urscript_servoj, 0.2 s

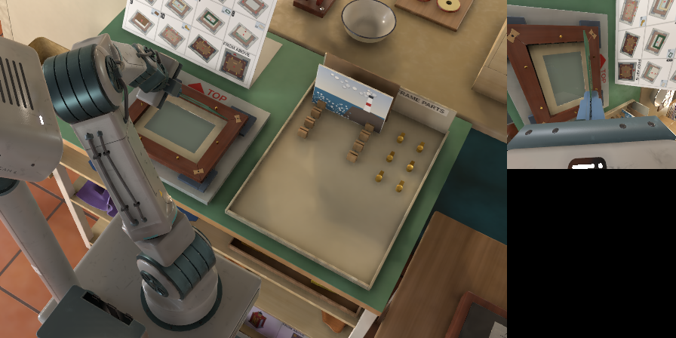R joints -81 23 -43 126 -21 17 -27, 450 265 170, 50 -4 -87, 87 -1 50, 1. Torso joints 581. Base. Camera -280 -302 1319, 47 23 -85, 49 -87 4
servoj([-1.4198, 0.4002, -0.7530, 2.1953, -0.3629, 0.3018, -0.4643])
rq_move(253)
set_torso([0.581])
set_base([0.000, 0.000, 0.0000])

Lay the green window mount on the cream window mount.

servoj([-1.4123, 0.4048, -0.7462, 2.1956, -0.3596, 0.2952, -0.4674])
rq_move(254)
set_base([0.000, 0.000, -0.0002])
